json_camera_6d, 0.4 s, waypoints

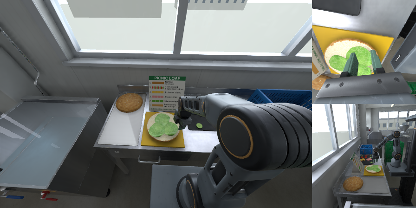R 147 127 638, -1 69 72, 28 70 -66, 35. Base. Camera 648, 0 -70 -72
{"arm": {"position": [0.147, 0.127, 0.638], "rotation": [0.959, -0.196, 0.204, 0.283, 0.696, -0.660], "gripper": 0.035}, "base": [0.000, 0.000, 0.000]}

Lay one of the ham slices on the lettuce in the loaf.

{"arm": {"position": [0.298, 0.103, 0.663], "rotation": [0.850, -0.376, 0.369, 0.527, 0.615, -0.587], "gripper": 0.035}, "base": [0.000, 0.000, 0.000]}
